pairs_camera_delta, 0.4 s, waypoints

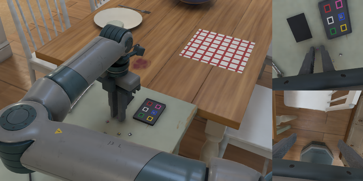R 633 -55 810, -2 77 64, 88 31 -35, 128. L -55 74 924, -1 77 64, 79 40 -46, 19. Camera 666, 2 -77 -64

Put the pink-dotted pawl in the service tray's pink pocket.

R: position x=+0 y=+0 z=+0 rotation rx=+0.1 ry=+0.0 rz=+0.0 | L: position x=+0 y=+1 z=+1 rotation rx=+0.1 ry=-0.4 rz=-0.3 grip=-19
